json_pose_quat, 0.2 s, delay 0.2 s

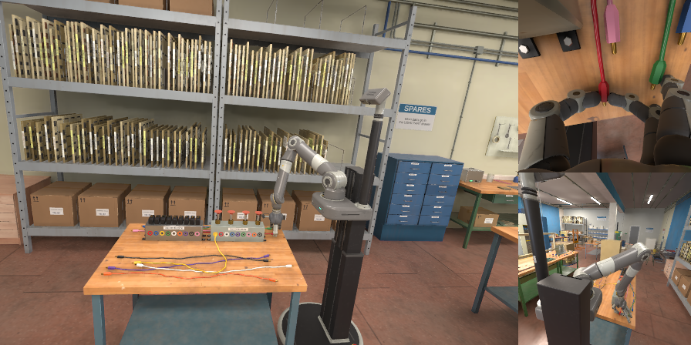R 334 -237 8, -6 -7 -100, -23 -97 8, 10, tips 0 -19 158, 30 101 174, 0 15 159, -30 100 175. Base. Camera 831 1587 925, -18 -95 -24, -98 16 8
{"arm": {"position": [0.334, -0.237, 0.008], "rotation": [0.039, 0.992, -0.119, -0.025], "gripper": 0.010, "thumb": [0.000, -0.019, 0.158], "index": [0.030, 0.101, 0.174], "middle": [0.000, 0.015, 0.159], "ring": [-0.030, 0.100, 0.175]}, "base": [0.000, 0.000, 0.000]}

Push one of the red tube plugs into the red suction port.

{"arm": {"position": [0.334, -0.237, 0.007], "rotation": [0.033, 0.992, -0.119, -0.027], "gripper": 0.022, "thumb": [0.000, -0.025, 0.158], "index": [0.030, 0.123, 0.158], "middle": [0.000, 0.021, 0.159], "ring": [-0.030, 0.117, 0.163]}}
